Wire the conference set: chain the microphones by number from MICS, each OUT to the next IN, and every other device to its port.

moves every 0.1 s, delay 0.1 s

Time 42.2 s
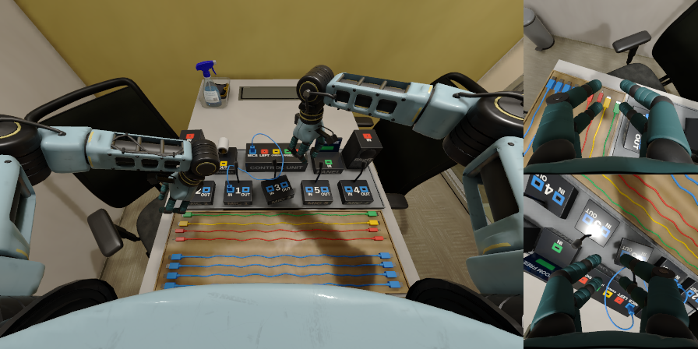C558 R537616340510599488420501440023t519480631i519520631m481520631r481480631e588550298 L431630305433572480470499596023t519520631i519480631m481480631r481520631e402554292 E500557

R559501461483480484500 L510528493497513514500e540521518
R559503461484480483500 L509529494497513514500
R558506461485480483500 L507529495498512514500
R557509461486480482500e520498486 L507528496499511513500
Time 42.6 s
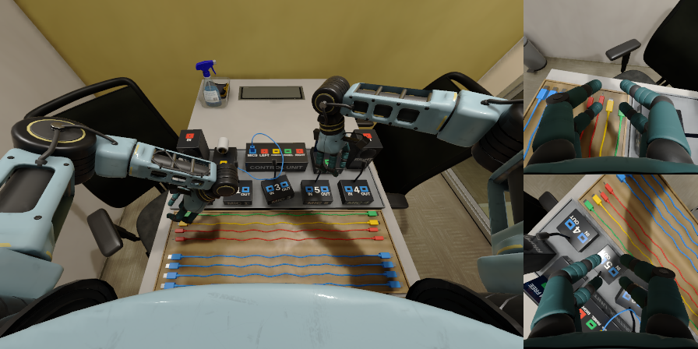C558 R557616328531592475436501423023t519480631i519520631m481520631r481480631e596548293 L433639303420559488484500599023t519520631i519480631m481480631r481520631e414561298 E500557

R556515461487480481500e516499488 L505526497499509511500
R555520461488479480500e515504489 L504524497499508510500
R552526462490479479500e512508491 L503522498499507508500
R549533464491479479500 L503519498500506506500
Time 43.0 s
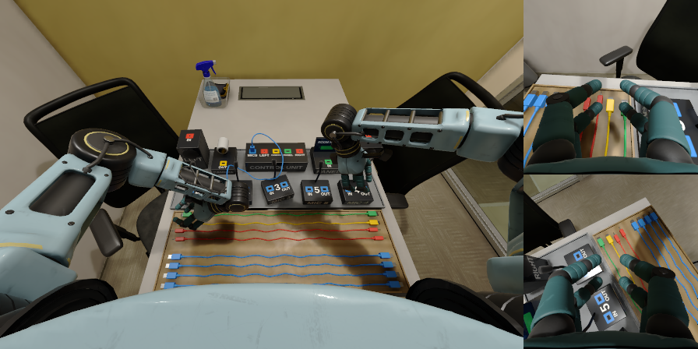C558 R576621316555580474456501410023t519480631i519520631m481520631r481480631e603548289 L435647303412547495495500600023t519520631i519480631m481480631r481520631e425569300 E500557

R544541467492479478500 L502515499500505504500
R537548470493479478500 L501511499500503503500
R528553475495480479500 L499508499
R520554480497481480500 L498506499500501501500
